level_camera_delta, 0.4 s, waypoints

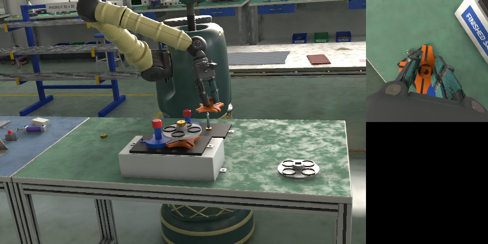R 61 575 1813, 17 90 -39, -93 1 -37, 31. Base. Camera 721, -3 34 94, 100 9 0

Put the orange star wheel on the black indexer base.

R489512510501501501491 B500500500
